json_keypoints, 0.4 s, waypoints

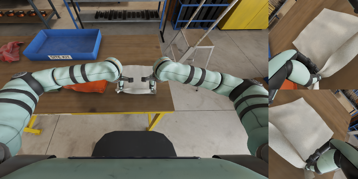R 407 -97 64, -31 3 -95, 95 1 -31, 0, tips 12 32 105, 18 40 105, 4 41 105. L 404 72 64, -31 -3 -95, -95 1 31, 1, tips 13 -31 104, 17 -44 105, 3 -46 105. Base. Head 0 55. Camera 99 0 556, 52 0 -86, 0 -100 0
{"right": {"points": [443.7, -101.3, 177.7, 397.0, -97.6, 66.7, 416.0, -97.4, 60.5], "thumb": [11.8, 32.3, 104.9], "index": [17.8, 40.1, 104.8], "middle": [4.4, 40.5, 105.4]}, "left": {"points": [441.2, 75.1, 177.8, 394.0, 71.7, 67.0, 414.2, 71.5, 60.5], "thumb": [12.7, -31.4, 103.9], "index": [17.2, -44.2, 105.0], "middle": [3.3, -46.3, 104.8]}, "base": [0.0, 0.0, 0.000], "head": [0.000, 0.959]}

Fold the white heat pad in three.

{"right": {"points": [482.1, -101.0, 172.2, 420.6, -97.7, 68.7, 438.6, -97.4, 59.9], "thumb": [17.0, 64.9, 87.2], "index": [15.1, 20.2, 94.1], "middle": [4.4, 29.7, 98.8]}, "left": {"points": [478.7, 74.9, 171.9, 417.3, 71.8, 68.3, 435.7, 71.4, 59.4], "thumb": [13.3, -39.7, 101.2], "index": [16.9, -39.4, 103.2], "middle": [3.4, -43.9, 103.8]}, "base": [0.0, -0.1, 0.000]}
